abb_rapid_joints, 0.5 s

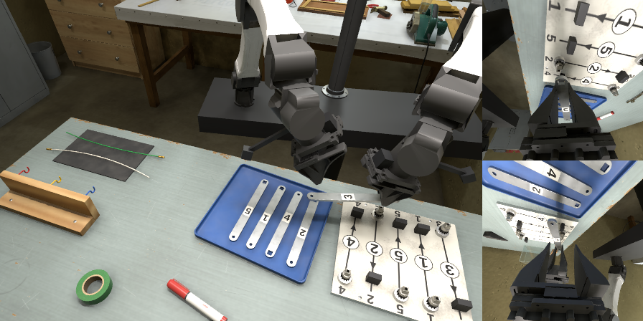R joints 19 26 80 57 53 -66, 450 -91 137, 2 64 -77, -100 0 -2, 45. L joints 29 40 66 64 74 -52, 455 66 85, 1 -33 -94, 99 12 -3, 20. Camera 910 -179 604, -71 -11 -70, -15 99 0
T_ROB_R: MoveAbsJ [19.2,26.1,80.1,57.4,53.3,-65.6], vmax, fine, tool0;
T_ROB_R: g_MoveTo 45.1;
T_ROB_L: MoveAbsJ [28.8,39.7,66.2,63.7,73.6,-52.3], vmax, fine, tool0;
T_ROB_L: g_MoveTo 19.6;

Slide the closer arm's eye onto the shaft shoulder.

T_ROB_R: MoveAbsJ [18.3,25.5,78.8,60.0,53.1,-66.8], vmax, fine, tool0;
T_ROB_L: MoveAbsJ [24.2,36.7,69.7,60.2,78.0,-36.7], vmax, fine, tool0;
T_ROB_L: g_MoveTo 9.6;
